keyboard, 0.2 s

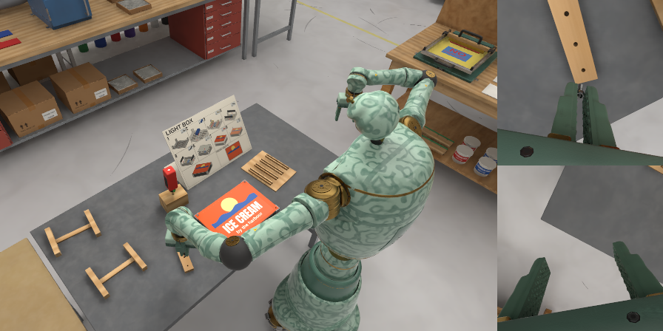R 487 996 1238, 0 100 -1, -100 0 5, 66. L -175 1198 661, 0 100 -2, 100 0 -6, 8. Base. Camera 1305, 4 73 68, 100 -5 0

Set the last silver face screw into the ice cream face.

L> x8 B -5 18 -1.8
